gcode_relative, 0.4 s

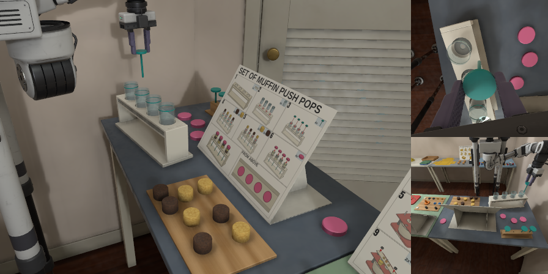R 560 297 289, 1 0 -100, 99 11 1, 40. Base. Camera 187 -840 550, 43 78 -45, 88 -48 0

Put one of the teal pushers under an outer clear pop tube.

G91 G1 X-31.9 Y13.6 Z-6.6 A0.0 B0.0 C0.0 S33.7
